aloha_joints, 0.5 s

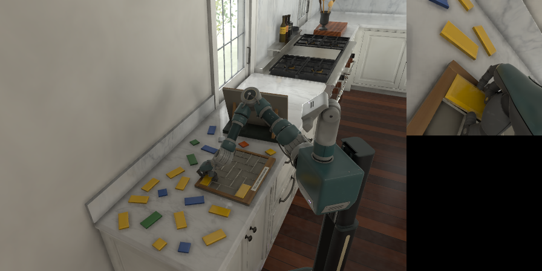R joints -40 116 12 125 -131 67 -75, 437 -378 15, -10 -12 -99, 76 -65 0, 25, tips 15 19 107, 16 75 108, 6 45 63, -10 43 56, -22 41 51. Torso joints 714. Base. Camera 626 833 1110, -12 -82 -55, -98 19 -6
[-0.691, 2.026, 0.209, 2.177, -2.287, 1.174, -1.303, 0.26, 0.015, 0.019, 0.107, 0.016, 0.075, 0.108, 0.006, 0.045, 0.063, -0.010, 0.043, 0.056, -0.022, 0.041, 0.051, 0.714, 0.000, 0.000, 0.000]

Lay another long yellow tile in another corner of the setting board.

[-0.653, 2.021, 0.197, 2.186, -2.268, 1.183, -1.325, 0.33, 0.014, 0.015, 0.109, 0.016, 0.078, 0.108, 0.006, 0.045, 0.063, -0.011, 0.042, 0.056, -0.021, 0.041, 0.052, 0.714, 0.000, 0.000, 0.000]
